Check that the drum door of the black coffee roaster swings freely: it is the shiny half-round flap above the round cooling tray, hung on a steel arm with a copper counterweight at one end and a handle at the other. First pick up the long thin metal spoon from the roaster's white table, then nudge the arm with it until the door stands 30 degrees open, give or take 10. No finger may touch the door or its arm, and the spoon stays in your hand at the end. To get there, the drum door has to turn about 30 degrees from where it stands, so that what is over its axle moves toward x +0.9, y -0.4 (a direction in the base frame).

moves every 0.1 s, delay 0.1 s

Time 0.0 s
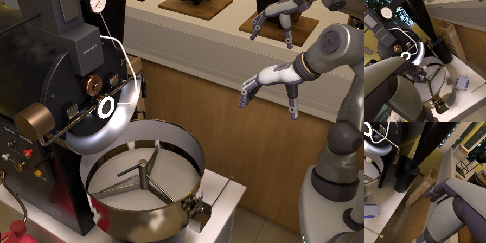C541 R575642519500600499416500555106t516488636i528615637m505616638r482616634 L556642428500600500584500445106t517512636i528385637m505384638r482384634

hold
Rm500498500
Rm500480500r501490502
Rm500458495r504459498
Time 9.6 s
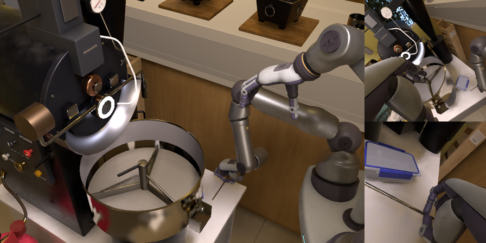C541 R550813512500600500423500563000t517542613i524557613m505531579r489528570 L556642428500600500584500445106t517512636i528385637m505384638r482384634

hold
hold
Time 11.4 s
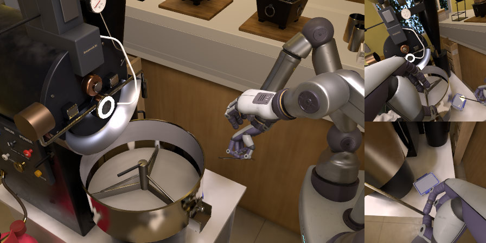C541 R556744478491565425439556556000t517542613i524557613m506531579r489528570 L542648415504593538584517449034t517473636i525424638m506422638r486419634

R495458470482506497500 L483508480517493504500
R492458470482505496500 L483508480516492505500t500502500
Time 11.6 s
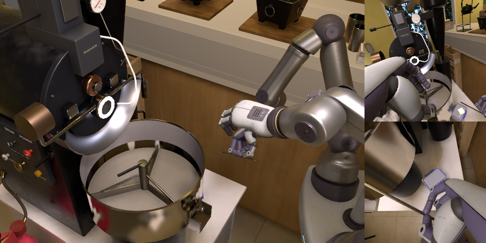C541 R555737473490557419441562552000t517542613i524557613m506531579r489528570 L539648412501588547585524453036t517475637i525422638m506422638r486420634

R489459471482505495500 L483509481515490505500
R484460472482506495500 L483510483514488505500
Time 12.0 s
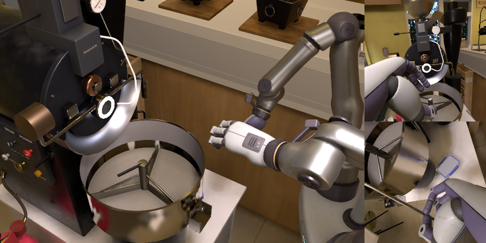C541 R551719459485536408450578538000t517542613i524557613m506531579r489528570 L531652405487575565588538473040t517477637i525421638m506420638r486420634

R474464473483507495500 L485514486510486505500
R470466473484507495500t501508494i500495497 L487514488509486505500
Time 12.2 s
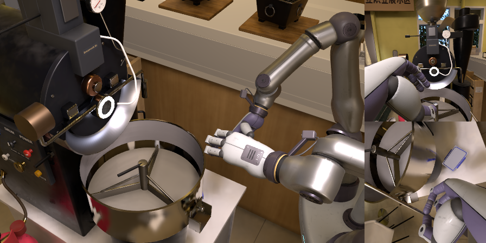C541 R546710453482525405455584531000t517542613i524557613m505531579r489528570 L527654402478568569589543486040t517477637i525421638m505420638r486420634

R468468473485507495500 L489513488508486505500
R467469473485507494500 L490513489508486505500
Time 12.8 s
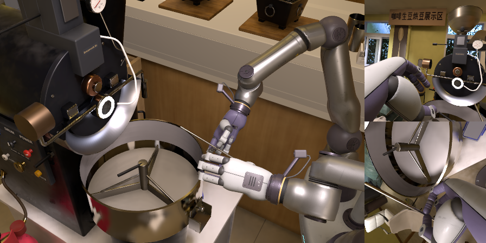C541 R524688435469495405470595505000t517542613i524557613m506531579r489528570 L520661395449551569583552522040t517477637i525421638m505420638r486420634

R461478472486507494500 L494503494508486504500
R460480472486507494500 L494500494507485503500
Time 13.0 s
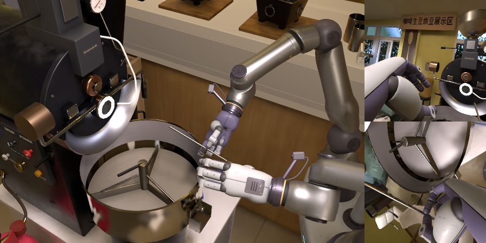C541 R516683429464487408474596497000t517542613i524557613m505531579r489528570 L518662393440545566578553534040t517477637i525421638m506420638r486420634

R459482471486507495500 L495499494507483502500
R457484471485507495500 L495499495507483500500
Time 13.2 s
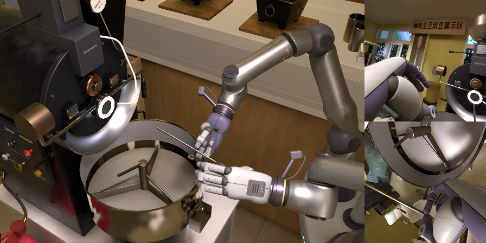C541 R507678423459480411478597488000t517542613i524557613m505531579r489528570 L516662392432540562572553545040t517477637i525421638m505420638r486420634

R459485471485507494500 L496500497507484497500
R460488473485507494500 L497501499506485496500
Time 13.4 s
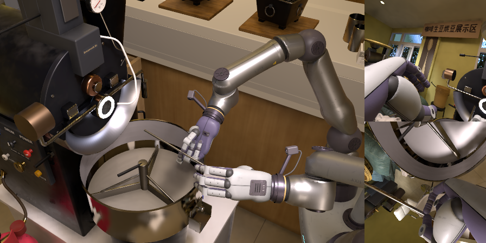C541 R498673417454472416481596479000t517542613i524557613m506531579r489528570 L515661390424537554565550557040t517477637i525421638m505420638r486420634

R465490478487506496500 L499502502504488495500
R473493484490504497500 L500502503503491495500
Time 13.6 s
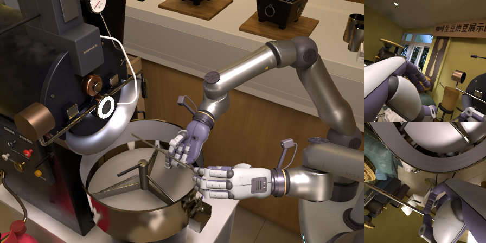C541 R489670411448465422485594469000t517542613i524557613m505531579r489528570 L514662389420536547559545567040t517477637i525421638m505420638r486420634

R485497492 L500501502502495497500
R495500499498501500500
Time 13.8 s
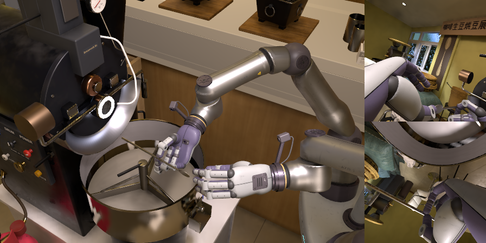C541 R483668408445461426486591462000t517542613i524557613m505531579r489528570 L514662390418539542556541572040t517477637i525421638m506420638r486420634

R499500501
hold
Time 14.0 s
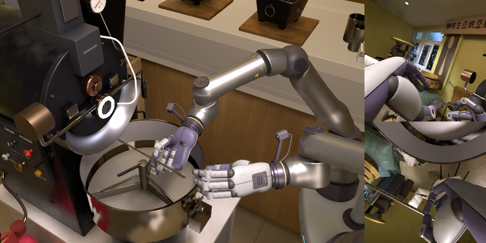C541 R481668407445460427486591460000t517542613i524557613m505531579r489528570 L514662390417539541555540573040t517477637i525421638m506420638r486420634

Lt500497500i500502500m500503500r500503500
L497501500503500497500t500495500i500504500m500505500r500505500
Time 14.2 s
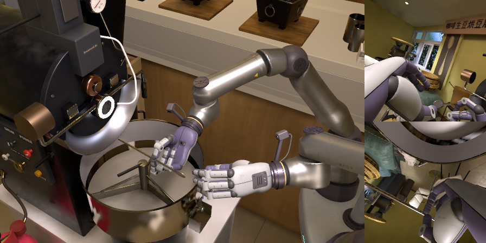C541 R481668407445459427486591460000t517542613i524557613m506531579r489528570 L514662390418539541555541573040t517477637i525421638m506420638r486420634

L494502500507500495500m500505500r500505500
L491504500510500493500t500496500i500504500m500505500r500505500
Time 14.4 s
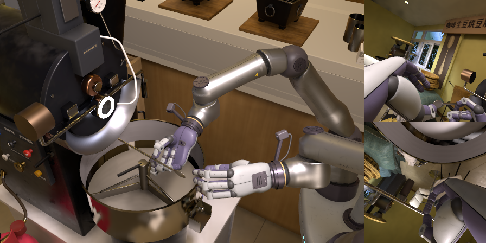C541 R481668407445459427486591460000t517542613i524557613m506531579r489528570 L514663390418540542556538573035t517474637i525423638m505423638r486422634

L489505500512500491500t500497500i500504500
L488505500513500490500t500501500i500499500m500501500
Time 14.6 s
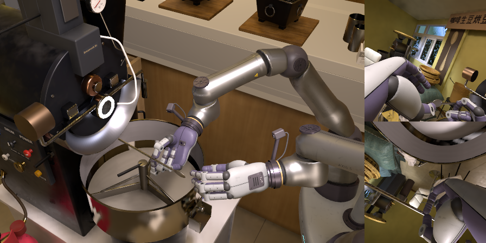C541 R481668407444459427486591460000t517542613i524557613m506531579r489528570 L512663390420541544558530576030t517472637i525425638m506426638r486425634

L488505501513500490500t501490498i500505499m500503499
L489505502511500491500t500499500i500501500m500501500
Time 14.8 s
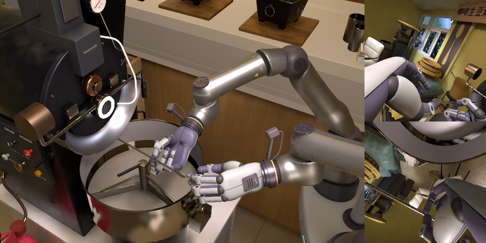C541 R481668407444459427486591460000t517542613i524557613m505531579r489528570 L509665390424542549560515579028t517471637i525426638m506427638r486427634

L489505503509500493500t500494498i500504499m500502499
L489506505506500495500t501485495i499509497m500505498
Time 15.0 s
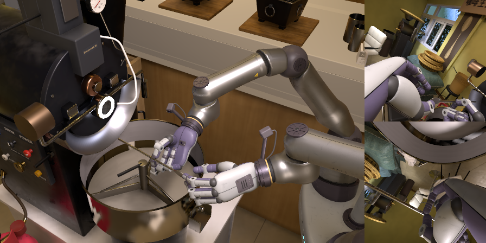C541 R481668407444459427486591460000t517542613i524557613m505531579r489528570 L507666391426543552560507580021t517466636i524429637m506429637r486427634

L489507506504500497500t500499500i500500501m500501500
L489507507t500495499i500502500m500502500
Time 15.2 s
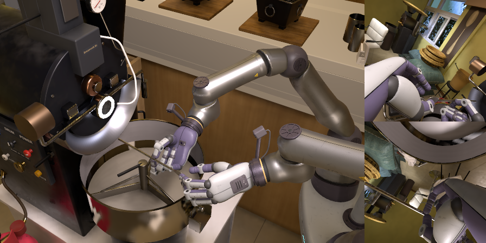C541 R481668407444459427486591460000t517542613i524557613m506531579r489528570 L505667392428543554560501580015t517462634i524431636m505430637r486427634

L490506507t499511504i500495502m500496502
L494503505m500497501
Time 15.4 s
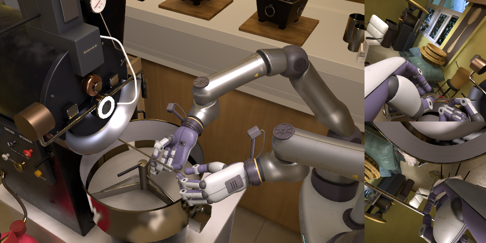C541 R481668407444459427486591460000t517542613i524557613m506531579r489528570 L502669394428543555560499580012t517460634i524432637m506431637r486427634

hold
Lt500503500
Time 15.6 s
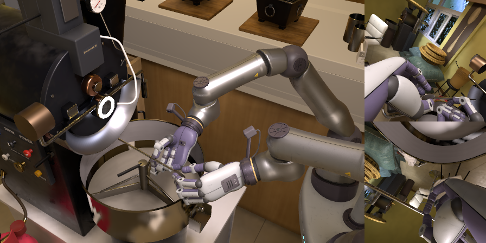C541 R481668407444459427486591460000t517542613i524557613m506531579r489528570 L501669395428543555560499580020t517466636i524430638m505429638r486427634

hold
Lt500495500i500502500m500503500r500503500
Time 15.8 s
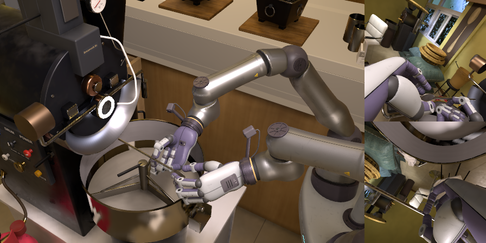C541 R481668407445459427486591460000t517542613i524557613m506531579r489528570 L501669395428543555560499580023t517469637i524429638m505428638r486427634

Li500505500m500505500r500505500
Lm500505500r500505500
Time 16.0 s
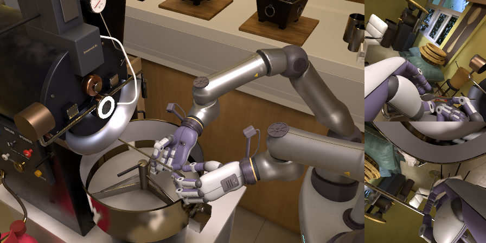C541 R481668407445459427486591460000t517542613i524557613m506531579r489528570 L501669395428543555560499580020t517467637i524430638m506430638r486429634

Lt500495500i500505500m500505500r500505500
Lt500495500i500505500m500505500r500505500
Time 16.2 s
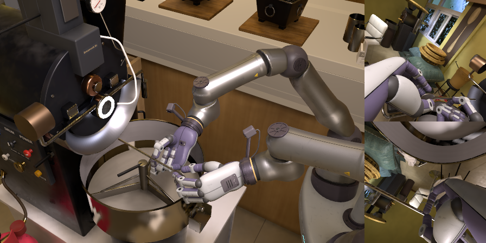C541 R481668407445459427486591460000t517542613i524557613m505531579r489528570 L501669395428543555560499580014t517464637i524433638m505433638r487432634

Lt500495500i500505500m500505500r500505500
Lt500495500i500505500m500505500r500505500
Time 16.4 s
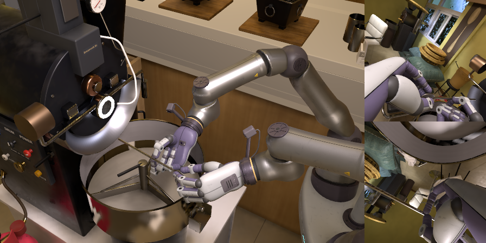C541 R481668407445459427486591460000t517542613i524557613m506531579r489528570 L501669395428543555560499580008t517461637i524437638m506436638r487435634

Lt500495500i500505500m500505500r500505500
Lt500495500i500505500m500505500r500505500
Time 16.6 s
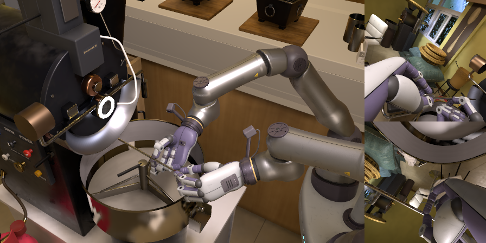C541 R481668407445459427486591460000t517542613i524557613m505531579r489528570 L501669395428543555560499580002t517458637i523439638m505439638r487438634

Lt500493497i500504498m500501499r500505500
Rt500508493i500495498 Lt502478491i499512495m500504497
